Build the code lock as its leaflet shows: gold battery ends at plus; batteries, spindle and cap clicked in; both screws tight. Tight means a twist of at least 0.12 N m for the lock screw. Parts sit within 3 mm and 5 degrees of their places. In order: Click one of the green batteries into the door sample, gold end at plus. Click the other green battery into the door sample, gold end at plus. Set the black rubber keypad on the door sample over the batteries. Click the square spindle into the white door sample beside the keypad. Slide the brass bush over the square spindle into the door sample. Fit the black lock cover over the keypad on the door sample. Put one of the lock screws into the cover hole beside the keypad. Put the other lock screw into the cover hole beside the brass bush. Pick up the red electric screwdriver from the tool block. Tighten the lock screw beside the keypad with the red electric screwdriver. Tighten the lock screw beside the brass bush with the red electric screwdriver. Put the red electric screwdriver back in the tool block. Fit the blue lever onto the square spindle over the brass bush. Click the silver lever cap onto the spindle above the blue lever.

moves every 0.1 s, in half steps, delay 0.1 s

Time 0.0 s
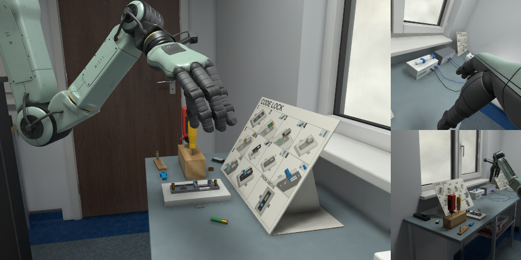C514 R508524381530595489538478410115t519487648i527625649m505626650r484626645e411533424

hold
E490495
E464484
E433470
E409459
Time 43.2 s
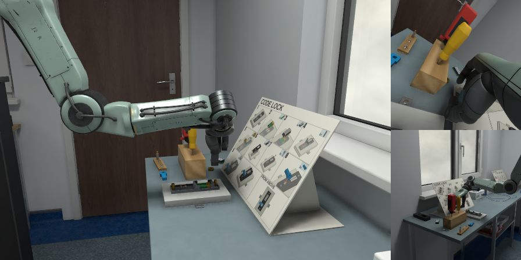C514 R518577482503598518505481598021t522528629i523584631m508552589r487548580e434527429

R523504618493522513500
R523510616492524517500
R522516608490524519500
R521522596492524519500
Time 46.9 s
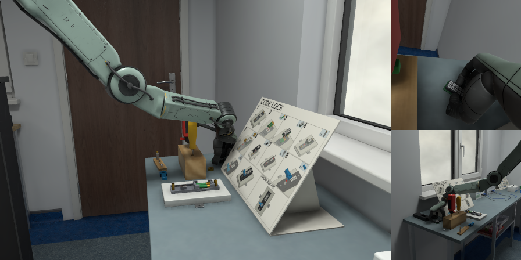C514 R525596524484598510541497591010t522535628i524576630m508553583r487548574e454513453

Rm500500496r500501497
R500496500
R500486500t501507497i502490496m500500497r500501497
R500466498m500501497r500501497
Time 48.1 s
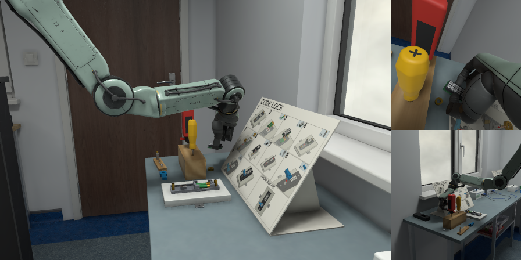C514 R520575500485599502516501599011t523535629i524575631m508554576r487552567e448519443

R473500380502466500500
R473510382502466502500
R473518384500466504500
R476522394499470506500
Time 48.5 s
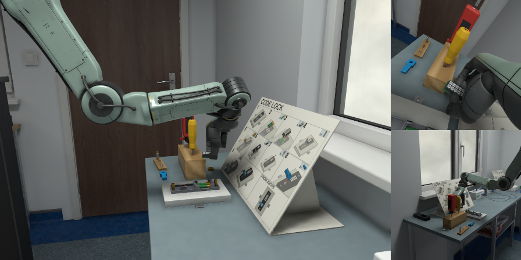C514 R513575474486599501490498599011t523535629i524575631m508554576r487552567e444522433

R479526410499474508500
R483526429497478508500
R489526449497484506500
R493524469498490504500
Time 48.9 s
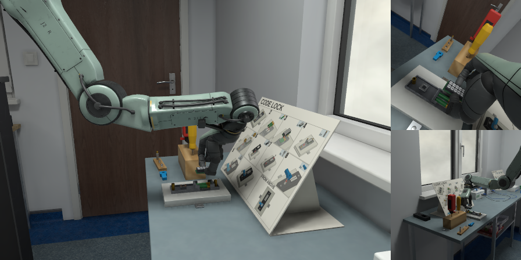C514 R509581456482598498473497596011t523535629i524575631m508554576r487552567e446522427

R497520486
R500514496
hold
hold
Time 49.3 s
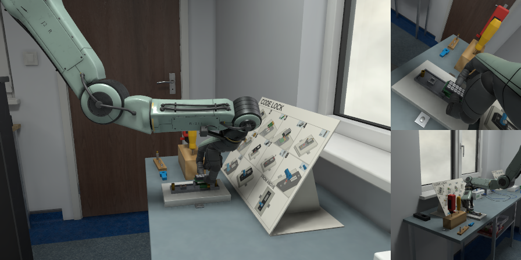C514 R508585453481598497470497595011t523535629i524575631m508554576r487552567e448521426

hold
R500500502504500496500
R502504502511502491500
R502506502515504489500
R500508502509502491500
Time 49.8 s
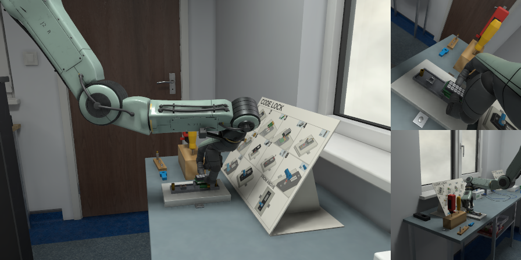C514 R509585453484599500470495595011t523535629i524575631m508554576r487552567e446522426

R500508500
R500506500
R500504500
R498502498
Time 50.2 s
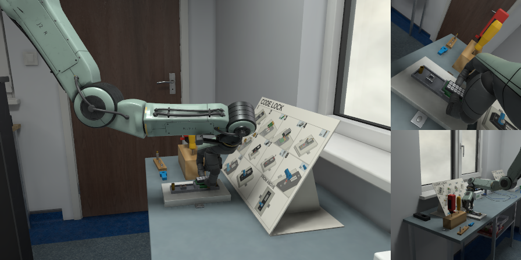C514 R509586454488599505471492595011t523535629i524575631m508554576r487552567e444523425

R495502494
R498504496495500507500
R500506502487500511500
R500506502487500509500
